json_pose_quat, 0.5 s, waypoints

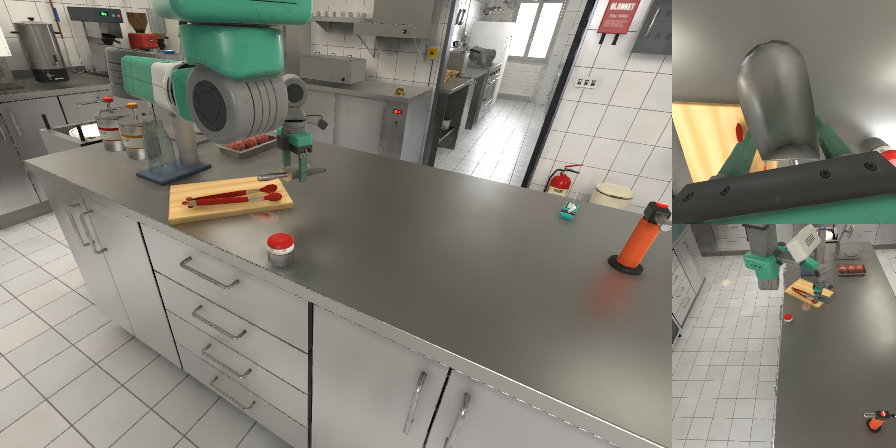R 222 269 120, 0 -1 -100, 11 -99 1, 72. Base. Camera -166 -552 493, 47 72 -51, 85 -53 4
{"arm": {"position": [0.222, 0.269, 0.120], "rotation": [0.003, 0.998, 0.055, 0.002], "gripper": 0.072}, "base": [0.000, 0.000, 0.000]}

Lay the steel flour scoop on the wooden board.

{"arm": {"position": [0.147, 0.455, 0.112], "rotation": [0.000, 0.997, -0.076, -0.001], "gripper": 0.063}}
